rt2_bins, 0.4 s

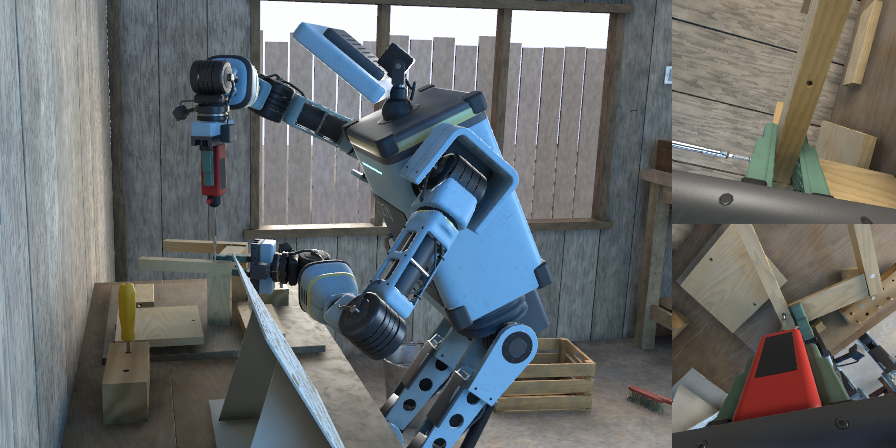R 514 46 1135, -2 0 -100, -48 -88 1, 42. L 502 17 943, 95 -31 2, 1 -3 -100, 15. Base. Camera 632 1763 1405, -21 -95 -21, -98 21 2

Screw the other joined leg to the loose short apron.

0 128 128 115 128 128 128 185 128 128 124 128 128 128 239 128 128 128
